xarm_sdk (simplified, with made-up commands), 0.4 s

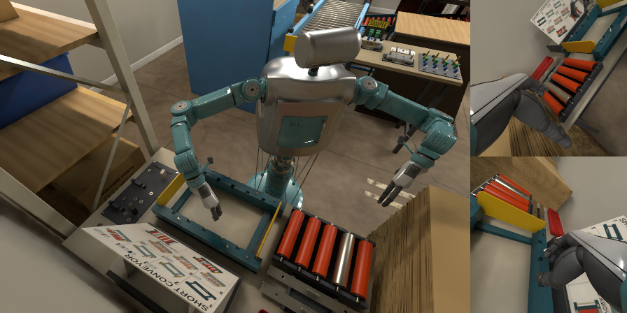R 502 -399 164, 1 6 -100, 85 53 4, 35, tips 15 22 124, 21 72 125, 4 72 125. L 480 241 246, 0 0 -100, -70 71 0, 96, tips 15 12 123, 21 -106 124, 4 -106 125. Base. Camera 903 -332 941, -65 2 -76, 2 100 1
right.set_servo_cartesian([502.1, -399.0, 164.4, 177.8, -2.9, 122.0])
right.set_gripper_position(311)
right.move_thumb(15.0, 21.9, 124.0)
right.move_index(21.4, 71.7, 124.9)
right.move_middle(4.4, 72.3, 125.2)
left.set_servo_cartesian([480.0, 240.6, 246.5, -179.7, -0.1, -135.2])
left.set_gripper_position(850)
left.move_thumb(15.2, 12.0, 123.1)
left.move_index(21.2, -105.7, 124.2)
left.move_middle(4.1, -106.2, 125.3)
base.move(0.0, 0.0, 0.0)

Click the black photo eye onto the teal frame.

right.set_servo_cartesian([481.9, -497.8, 166.7, 178.4, 2.0, 107.5])
right.set_gripper_position(312)
right.move_thumb(15.1, 21.7, 124.1)
right.move_index(21.3, 71.8, 124.8)
right.move_middle(4.4, 72.4, 125.2)
left.set_servo_cartesian([479.9, 240.8, 246.4, -179.8, 0.0, -135.2])
base.move(-0.1, -0.2, 0.0)
